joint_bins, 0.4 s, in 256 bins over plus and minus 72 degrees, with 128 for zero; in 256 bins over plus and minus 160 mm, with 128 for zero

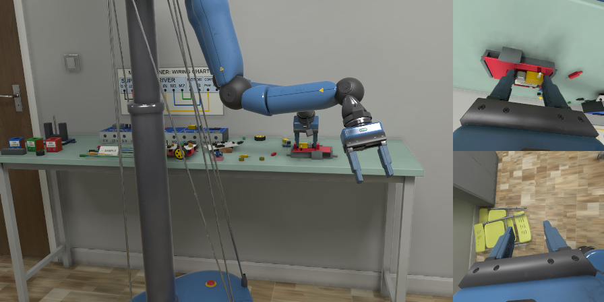R joints 35 8 90 -26 -75 -112, 429 -574 954, 7 -57 -82, -97 14 -18, 60. L joints -26 12 72 -31 -88 99, 496 137 870, 18 49 -86, -94 35 0, 59. Torso joints 819. Base. Camera -40 -1493 1270, 12 96 -24, 99 -14 -3

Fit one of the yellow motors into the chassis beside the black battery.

128 128 128 128 128 128 164 128 129 123 128 132 130 132 128 128 128 128
